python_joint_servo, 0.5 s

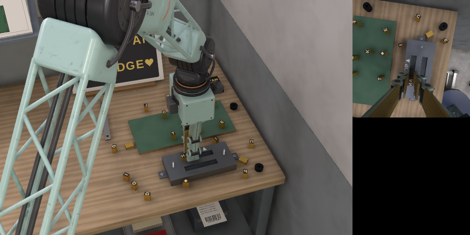R joints -12 37 103 0 40 48, 778 153 52, 0 0 -100, -59 -80 0, 15. Torso joints 17. Base. Camera 30 -366 1077, 57 43 -70, 59 -81 -1
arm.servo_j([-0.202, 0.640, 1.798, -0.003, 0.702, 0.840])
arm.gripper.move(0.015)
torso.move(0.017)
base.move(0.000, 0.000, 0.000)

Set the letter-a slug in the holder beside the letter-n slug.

arm.servo_j([-0.198, 0.637, 1.803, 0.009, 0.692, 0.827])
arm.gripper.move(0.030)
